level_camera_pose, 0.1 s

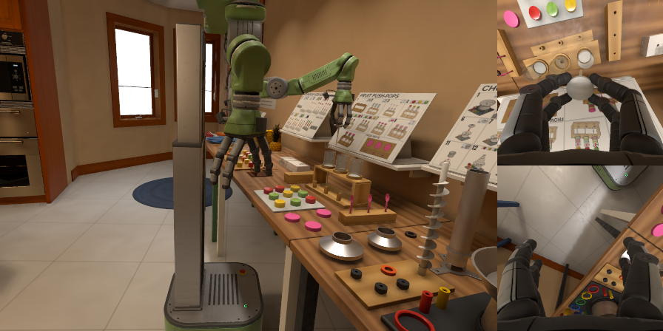R -3 177 621, 0 100 0, 65 0 76, 126, tips 18 -74 147, 18 74 147, -18 74 147, -18 -74 147. L 406 105 1249, 0 100 1, -10 -1 100, 25, tips 18 21 146, 18 -21 146, -18 -20 146, -18 21 146. Base. Camera 415, 1 24 97, 100 -5 0
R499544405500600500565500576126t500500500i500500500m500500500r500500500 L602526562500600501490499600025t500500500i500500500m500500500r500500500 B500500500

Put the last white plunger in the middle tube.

L604527552500600500490500600010t500495499i500507498m500507498r500492498
